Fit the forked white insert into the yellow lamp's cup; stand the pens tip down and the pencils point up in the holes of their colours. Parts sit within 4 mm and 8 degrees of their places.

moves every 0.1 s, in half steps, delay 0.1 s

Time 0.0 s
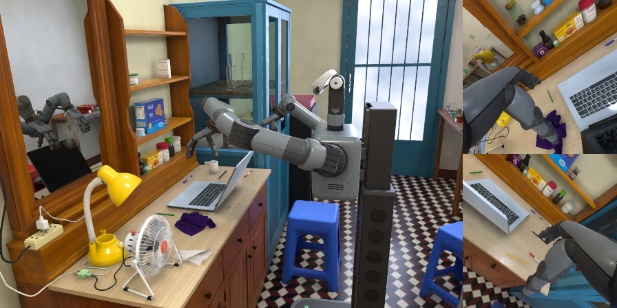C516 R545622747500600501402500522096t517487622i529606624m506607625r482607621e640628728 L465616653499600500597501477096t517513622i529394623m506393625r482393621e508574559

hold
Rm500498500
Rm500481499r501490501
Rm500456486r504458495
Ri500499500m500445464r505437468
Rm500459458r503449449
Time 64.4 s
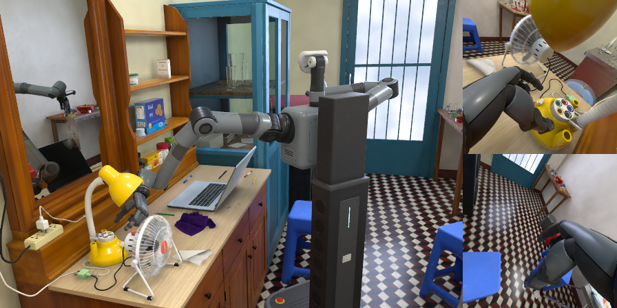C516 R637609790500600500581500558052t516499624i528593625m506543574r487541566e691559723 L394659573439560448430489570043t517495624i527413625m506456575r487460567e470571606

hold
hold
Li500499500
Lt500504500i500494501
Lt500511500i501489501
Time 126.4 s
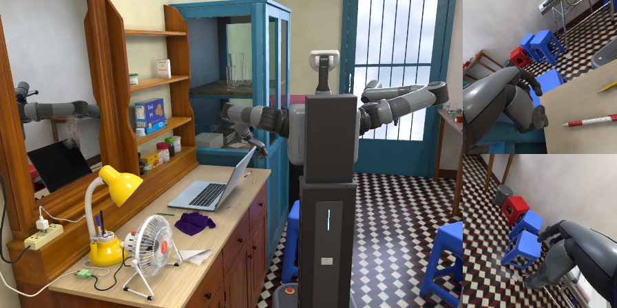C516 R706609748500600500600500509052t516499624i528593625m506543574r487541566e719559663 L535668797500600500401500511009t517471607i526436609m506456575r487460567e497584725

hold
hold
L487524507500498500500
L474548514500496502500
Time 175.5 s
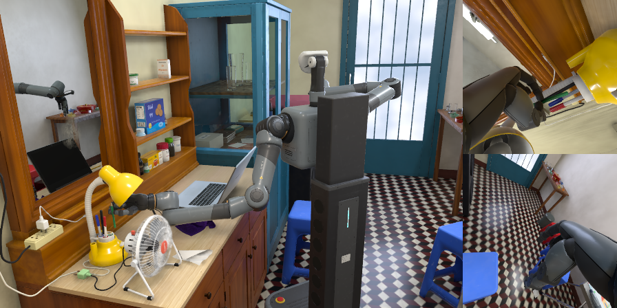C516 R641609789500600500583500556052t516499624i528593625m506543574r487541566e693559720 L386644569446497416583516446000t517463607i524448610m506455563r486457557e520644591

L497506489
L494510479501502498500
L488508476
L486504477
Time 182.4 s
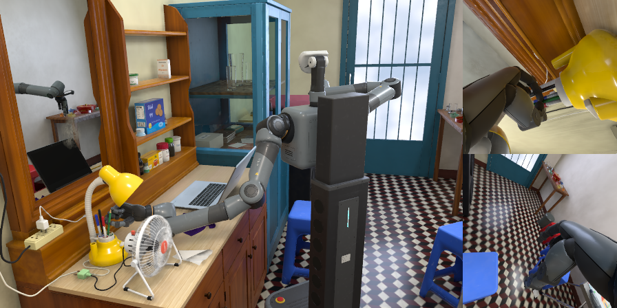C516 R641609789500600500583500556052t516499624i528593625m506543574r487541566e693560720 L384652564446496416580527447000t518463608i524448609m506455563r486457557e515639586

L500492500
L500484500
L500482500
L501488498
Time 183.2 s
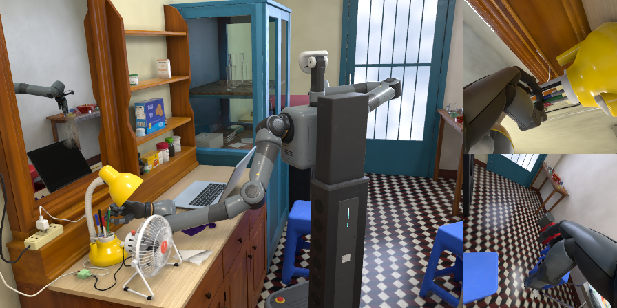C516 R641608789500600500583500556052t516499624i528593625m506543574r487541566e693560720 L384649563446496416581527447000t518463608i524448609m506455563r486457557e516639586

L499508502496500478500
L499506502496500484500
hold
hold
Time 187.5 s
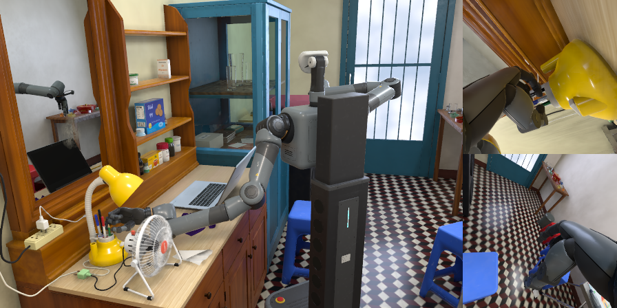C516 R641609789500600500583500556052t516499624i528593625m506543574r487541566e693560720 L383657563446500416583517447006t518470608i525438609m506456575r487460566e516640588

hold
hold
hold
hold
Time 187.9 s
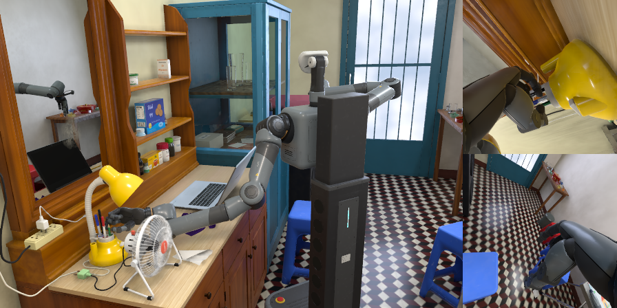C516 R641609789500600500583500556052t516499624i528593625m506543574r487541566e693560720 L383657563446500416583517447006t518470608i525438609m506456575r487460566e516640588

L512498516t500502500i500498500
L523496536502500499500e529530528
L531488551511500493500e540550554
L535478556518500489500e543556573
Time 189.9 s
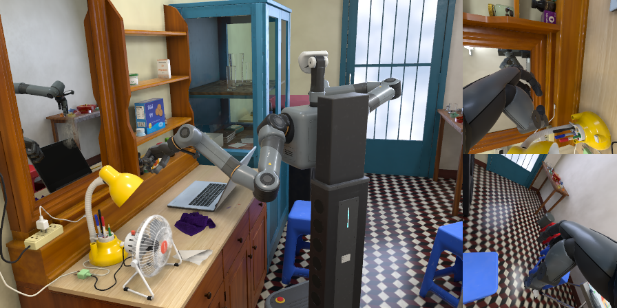C516 R641608789500600500583500556052t516499624i528593625m506543574r487541566e693560720 L416618602446571455567505426009t518472608i526436610m506456575r487460566e527624570

hold
L499500502
L498504514502504499500
L494510542505512497500
L491516579507520496500
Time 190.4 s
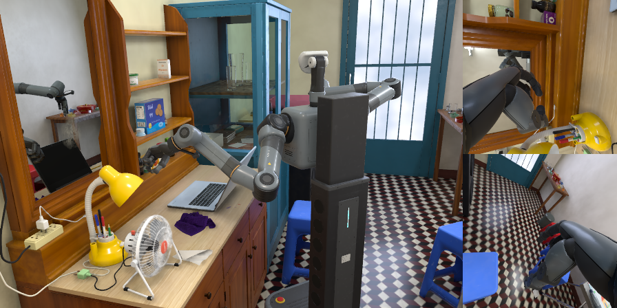C516 R641608789500600500583500556052t516499624i528593625m506543574r487541566e693560720 L415619605445572457566505425009t518472608i526436610m506456575r487460566e525625570

L491522616512528493500e456514522
L497524649515538490500e443518531
L509520680518546489500e430514538
L527514704519552487500e422508546
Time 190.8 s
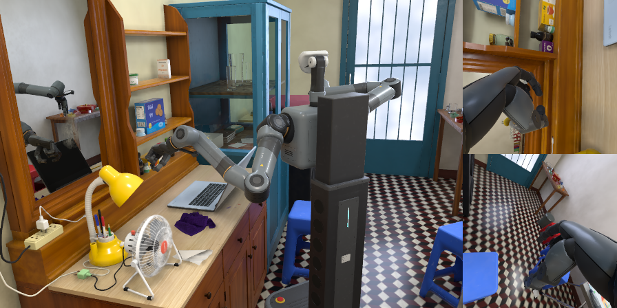C516 R641609789500600500583500556052t516499624i528593625m506543574r487541566e693560720 L414624633442579478546510412009t518472608i526436610m506456575r487460566e513628576

L549506721517560486500e413502553
L576500727514566488500e411496561
L601492722512568487500
L624486708508570488500
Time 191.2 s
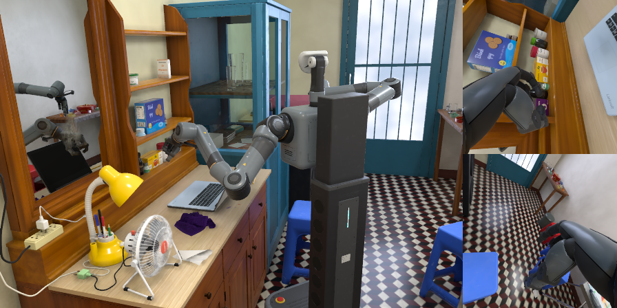C516 R641609789500600500583500556052t516499624i528593625m506543574r487541566e693560720 L424625676447584508510516402009t518472608i526436610m506456575r487460566e499627586

L641486686502570488500e411460576
L650490655495568490500e415444575
L648498619490562491500e426434572
L638504585486556492500e439426565
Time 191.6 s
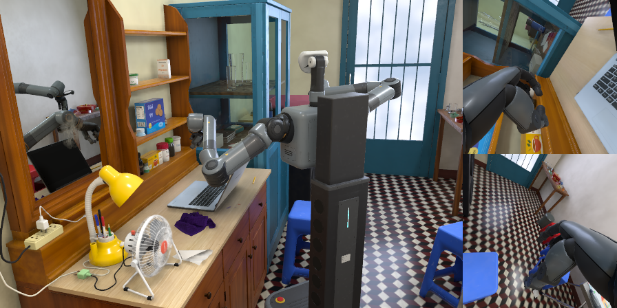C516 R641609789500600500583500556052t516499624i528593625m506543574r487541566e693560720 L458623721467589532457516411009t518472608i526436610m506456575r487460566e475614606

L618510554481548494500e449416560
L594516528478538496500e460412549
L569518508476528495500e472410538
L543516490476520495500e483408522
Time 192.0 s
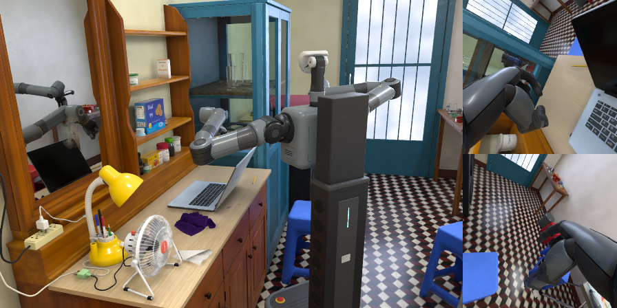C516 R641609789500600500583500556052t516499624i528593625m506543574r487541566e693560720 L480626731479594527433506426009t518472608i526436610m506456575r487460566e467600615

Re500500500 L519512478476512495500e492408512
L502508471478504496500e500412506
L488502469482496497500e507424498
L482498468485492495500e512434489
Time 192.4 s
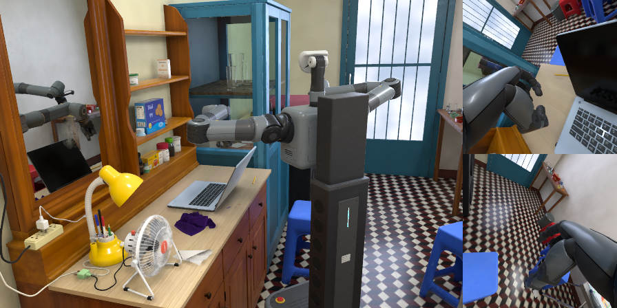C516 R641609789500600500583500556052t516499624i528593625m506543574r487541566e693560720 L486629727483598512426495433009t518472608i526436610m506456575r487460566e465580618

L478494468487490494500e513444483
L478492470491490495500e515452484
L480492475493490494500
L483492480495490494500
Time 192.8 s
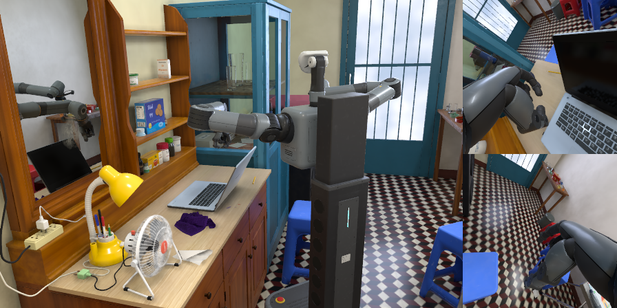C516 R641609789500600500583500556052t516499624i528593625m506543574r487541566e693559720 L481628719486599502431491428009t518472608i526436610m506456575r487460566e468567615

L488494486497492497500
L492496491
hold
hold
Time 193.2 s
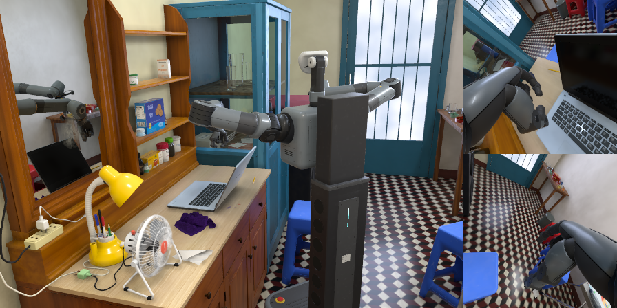C516 R641609789500600500583500556052t516499624i528593625m506543574r487541566e693560720 L479626716489599499435492425009t518472608i526436610m506456575r487460566e470564613

hold
B500500493
B500500478
R502500499 B500500459
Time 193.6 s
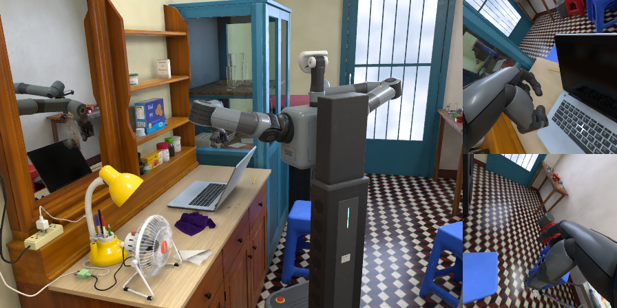C516 R642608788500600500584500555052t516499624i528593625m506543574r487541566e693560720 L479626717489599499434492425009t518472608i526436610m506456575r487460566e470564613

L503498503 B500500444
R506502501 B500500437
B500500435
L500500500 B500500438
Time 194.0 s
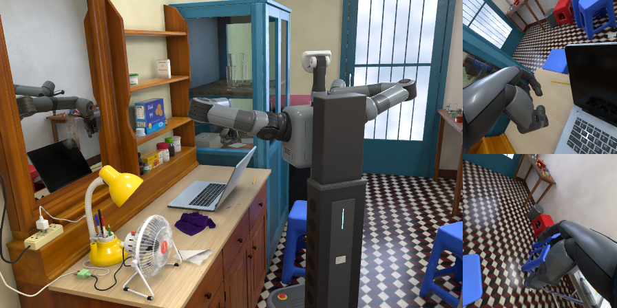C516 R670609776500600500593500538052t516499624i528593625m506543574r487541566e707560698 L496626738489599501421491439009t518472608i526436610m506456575r487460566e466564639

R498498498 B500500446
B500500460
B500500477
L498500498
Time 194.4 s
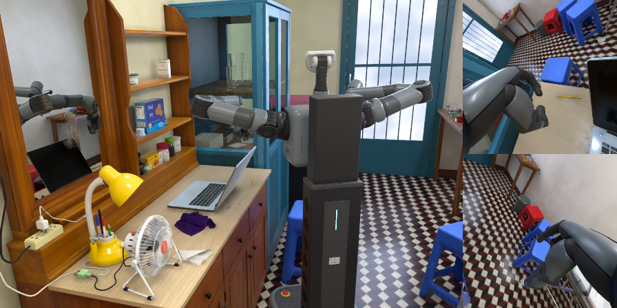C516 R687609765500600500597500526052t516499624i528593625m506543574r487541566e713560683 L510626750489599502414491450009t518472608i526436610m506456575r487460566e467564656

R494498502
L496500498
hold
L500500500500498500500
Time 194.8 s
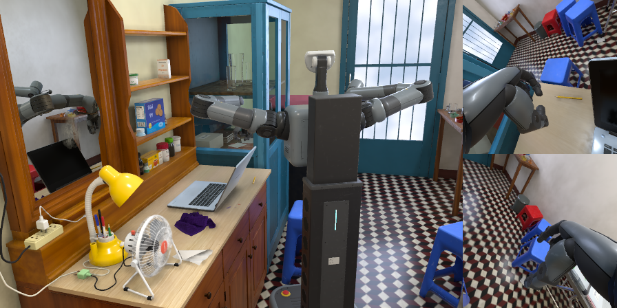C516 R686608765500600500597500526052t516499624i528593625m506543574r487541566e713560684 L509626750489599502414492450009t518472608i526436610m506456575r487460566e467564655

hold
hold
hold
L521526527500506502500
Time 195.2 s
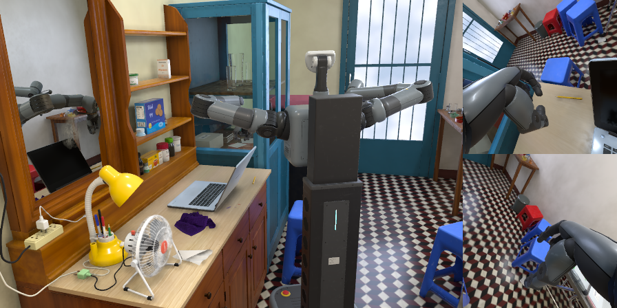C516 R686608765500600500597500526052t516499624i528593625m506543574r487541566e713560684 L509626750489599502414492449009t518472608i526436610m506456575r487460566e467564655

L542550554500512504500
L553562566502514506500
L551562566502516506500
L548562556502516502500
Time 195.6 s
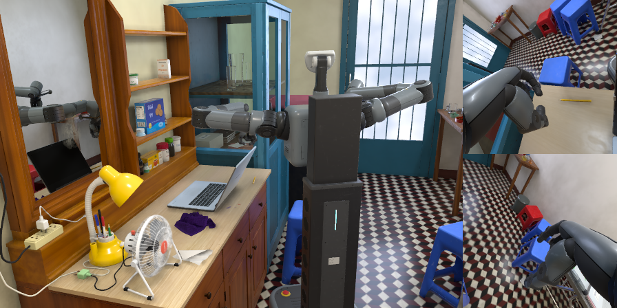C516 R686609766500600500597500526052t516499624i528593625m506543574r487541566e713560684 L517637761486599504410489457009t518472608i526436610m506456575r487460566e465578668

L544566546500516500500
L533578529498518494500
L523588513495522486500e517550529
R498500500 L514594501493522482500e517548521
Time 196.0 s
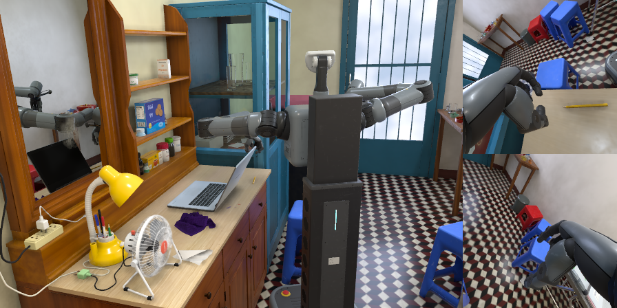C516 R686608765500600500597500526052t516499624i528593625m506543574r487541566e713560684 L526653770489599503405491470009t518472608i526436610m506456575r487460566e470593683

L510590496493520482500
L506556496495512488500
L502518498500504496500
hold
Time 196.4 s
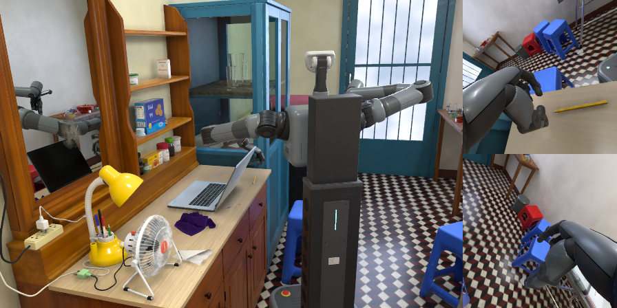C516 R686608766500600500597500526052t516499624i528593625m506543574r487541566e713560684 L528668769500600500402500482009t518472608i526436610m506456575r487460566e473603687

L502496500
L500502500
L500524492500502500500
L497546482
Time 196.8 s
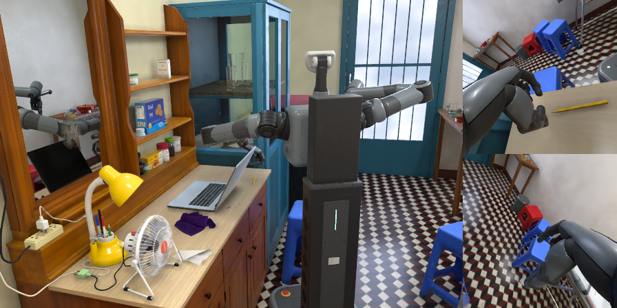C516 R686608765500600500597500526052t516499624i528593625m506543574r487541566e713560684 L528669769500600500402500482009t518472608i526436610m506456575r487460566e473603686

L497554476
L497554476500502500500
L497548482
L498538490
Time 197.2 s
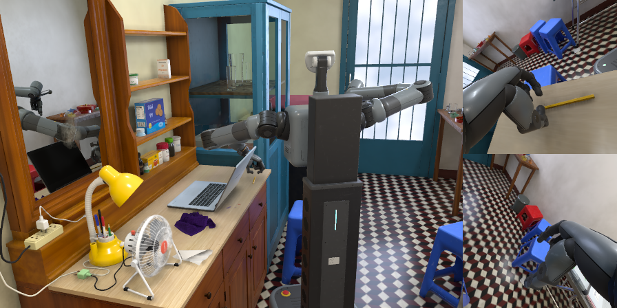C516 R686608765500600500597500526052t516499624i528593625m506543574r487541566e713560684 L528680764500600500401500484009t518472608i526436610m506456575r487460566e473607684

L500530494
L500522498
L500512500
L500504500
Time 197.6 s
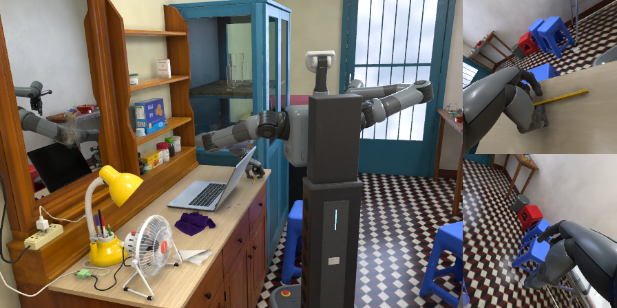C516 R686608765500600500597500526052t516499624i528593625m506543574r487541566e713560684 L528687763500600500401500484009t518472608i526436609m506456575r487460566e474611684

hold
hold
Li500500499
hold
L500500498
hold
Lt499500500
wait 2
Lt500495500i499504501
hold
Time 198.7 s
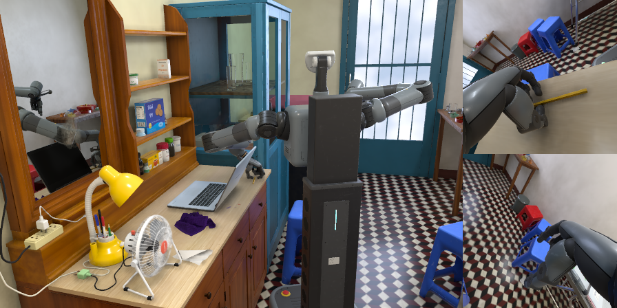C516 R686608765500600500597500526052t516499624i528593625m506543574r487541566e713560684 L528687763500600500401500484009t517471608i526436608m506456575r487460566e474610683

Li500505500
Li499505500
Lt500499500i499505500
Lt500498500i499505500
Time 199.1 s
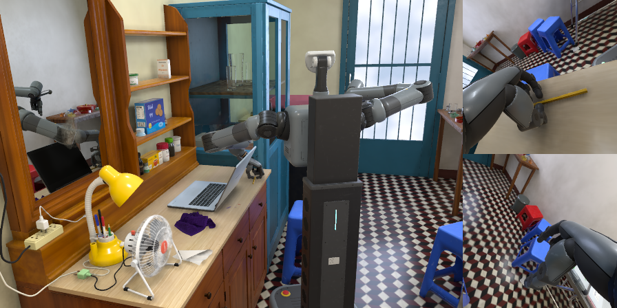C516 R686608765500600500597500526052t516499624i528593625m506543574r487541566e713560684 L528687763500600500401500484000t517467608i525443609m506456575r487460566e474610683

Lt500497500i499505500
Lt500496500i499505500
Lt500496500
Lt501499499i500502498
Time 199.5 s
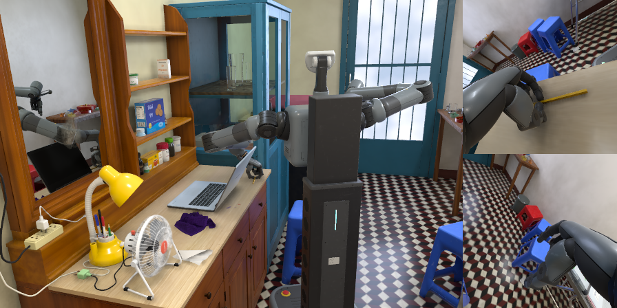C516 R686608765500600500597500526052t516499624i528593625m506543574r487541566e713560684 L528686763500600500401500484000t517464608i524448610m506456575r487460566e474610683

Lt501497498i500504497m500500498r500500498
Lm500500497r500500497
Lt501495498i500505497m500500497
Lt501495498i500506497m500500497r500500497
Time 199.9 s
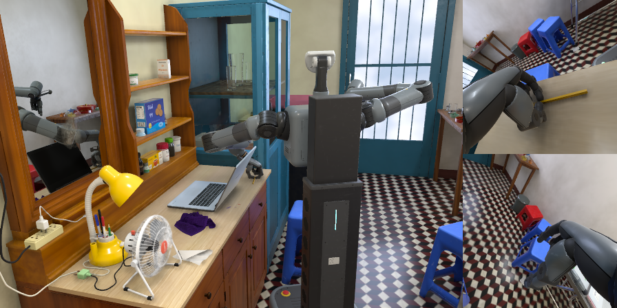C516 R686608765500600500597500526052t516499624i528593625m506543574r487541566e713560684 L528687763500600500401500484000t517464607i524448609m506456572r487460564e474610683

Lt501494498m500500497r500500497
Lt501494497i499507496m500500497
Lt501493497m500500497r500500497
L500496500
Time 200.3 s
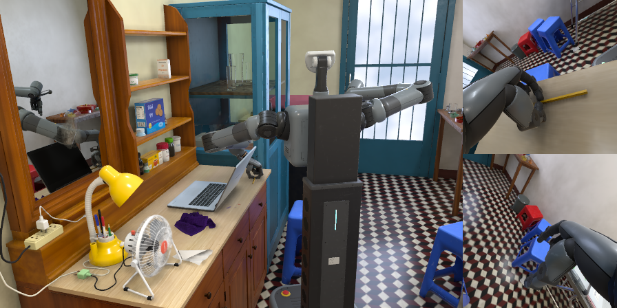C516 R686608765500600500597500526052t516499624i528593625m506543574r487541566e713560684 L528687763500600500401500484000t517464607i524448609m506456569r487459561e474610683

L500490500m500500497r500499497
L500480500
L498472500t502493497i499508495m500500497r500499498e492478498
L498462500
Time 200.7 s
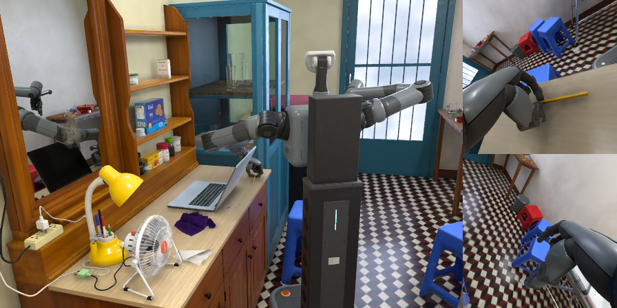C516 R686608765500600500597500526052t516499624i528593625m506543574r487541566e713560684 L528684763500600500401500484000t516464607i524448610m506456566r487459558e474609683

L502448500
L502454500
L500476500
hold
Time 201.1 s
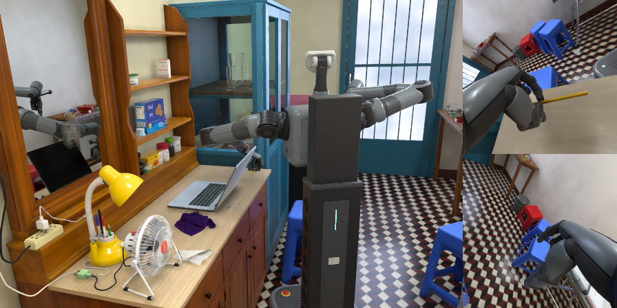C516 R686608765500600500597500526052t516499624i528593625m506543574r487541566e713560684 L528674763500600500401500484000t516464607i524449610m506456564r487458557e472604683

L500500500
hold
L478490503504494504500
L440474511515482513500
L415462516523472519500
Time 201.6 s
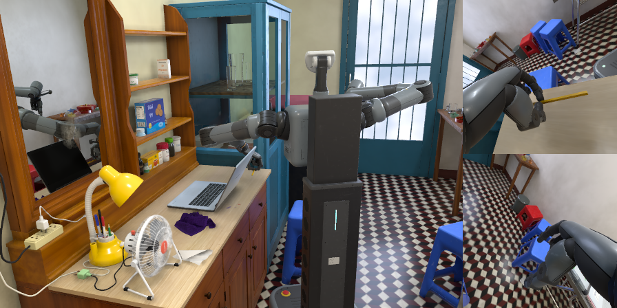C516 R686609765500600500597500526052t516499624i528593625m506543574r487541566e713560684 L526673763499600501402499482000t516464607i524449610m506456564r487458557e471603682

L407458516525470519500
L405458516523470519500
L409458520523470519500
L411460520523470521500
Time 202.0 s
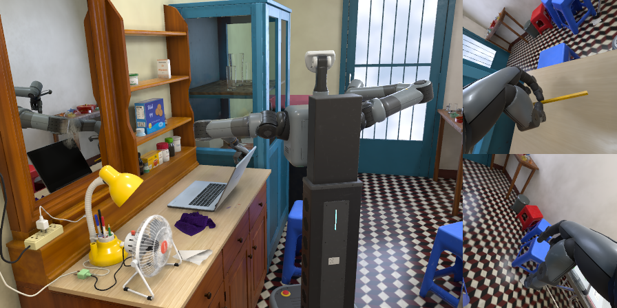C516 R686608765500600500597500526052t516499624i528593625m506543574r487541566e713560684 L505664767482597516409490460000t516464607i524449610m506456564r487458557e466592670

L409460520523470521500
L407460520523470519500
L407462520525470521500
L409462520525470521500
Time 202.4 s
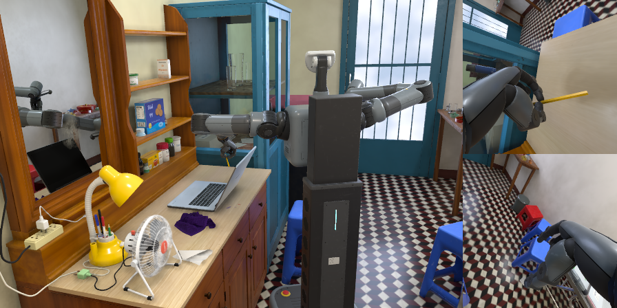C516 R686608765500600500597500526052t516499624i528593625m506543574r487541566e713560684 L482654773461588527425487436000t516464607i524449610m506456564r487458557e464583661

L409462520523472521500
L407462520523470521500
L407462520523470521500
L409462520523470521500
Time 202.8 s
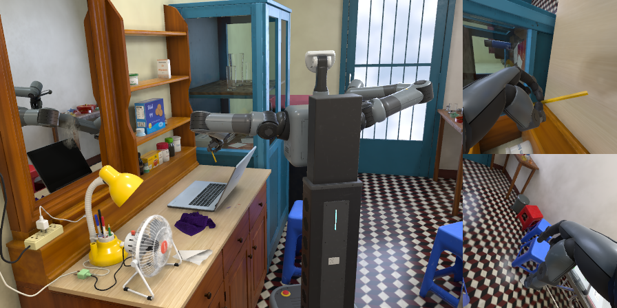C516 R686608765500600500597500526052t516499624i528593625m506543574r487541566e713560684 L463646777444577531441489420000t516464607i524449610m506456564r487458557e464582659

L409462520525470521500e500522502
L416468508521472519500e498520498
L429474485517472517500
L444484452511472518500
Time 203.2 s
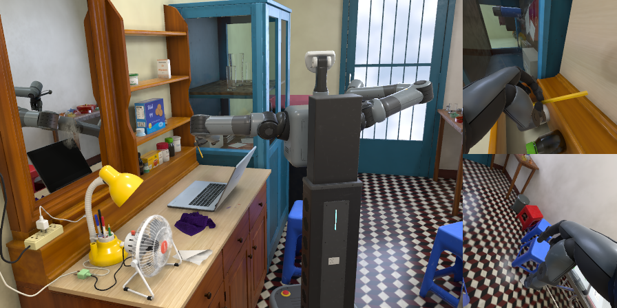C516 R686609765500600500597500526052t516499624i528593625m506543574r487541566e713560684 L443638780427562528461496408000t516464607i524449610m506456564r487458557e464586658

L459494422505474516500
L470498405501476512500
L474502401499476512500
R502500500 L478504401499476512500
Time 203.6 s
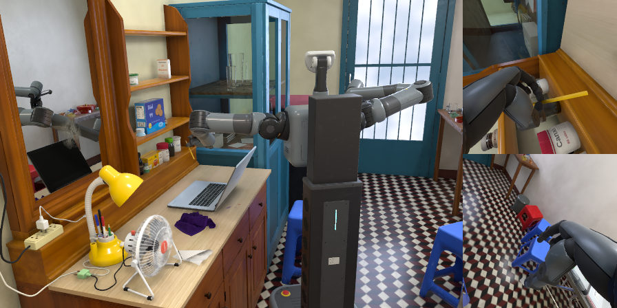C516 R686608765500600500597500526052t516499624i528593625m506543574r487541566e713560684 L433635765416552515481498402000t516464607i524449610m506456564r487458557e465577650

L480504401498476510500e545374522
L476502401498474510500e543406516
L472500397500472510500
L471504393498472510500
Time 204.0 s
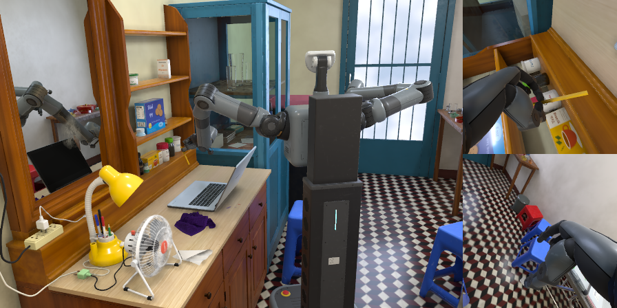C516 R686609765500600500597500526052t516499624i528593625m506543574r487541566e713560684 L428636743411545500498497400000t516464607i524449610m506456564r487458557e473552652

L469502395498474510500
R498500500 L469502395499474512500
L471502395499474512500e518476507
L471502397498472510500
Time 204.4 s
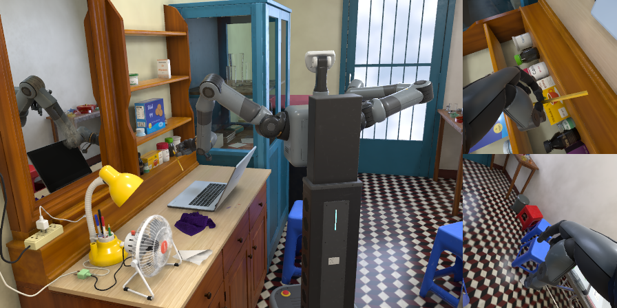C516 R686608765500600500597500526052t516499624i528593625m506543574r487541566e713560684 L421636720409537483517498401000t516464607i524449610m506456564r487458557e479543653

L471502397498472510500
R500500500 L473502397499474512500
L474502399499476512500
L472504401499476512500
